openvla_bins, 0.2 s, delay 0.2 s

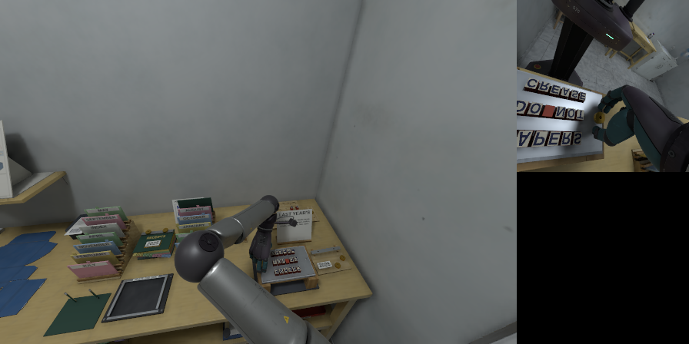R 21 363 690, -3 83 55, -25 53 -81, 35, tips 15 22 124, 23 72 125, 6 72 125, -10 40 63, -22 39 57. Base. Camera 785, 0 -84 -54

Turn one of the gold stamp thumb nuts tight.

127 124 126 131 61 84 95 128 128 128 128 128 128 128 128 128 128 128 129 128 128 129 128 128 128
